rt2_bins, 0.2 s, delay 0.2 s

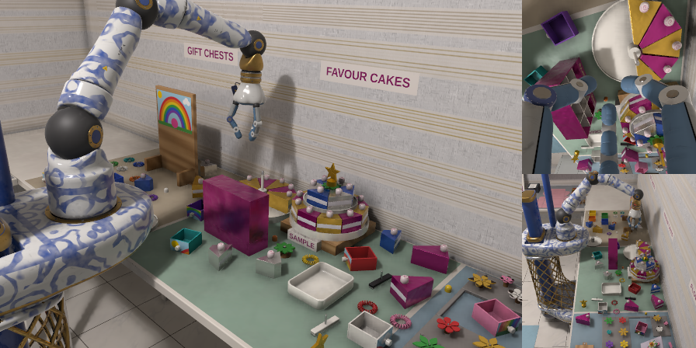R 562 3 1020, -8 -2 -100, 72 -70 -5, 32, tips 0 -24 147, 20 12 147, -20 12 147. Base. Camera -323 -918 1391, 67 65 -36, 70 -71 2

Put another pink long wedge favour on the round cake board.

0 128 128 128 128 128 128 198 128 128 128 128 128 128 128 128 128 128 87 128
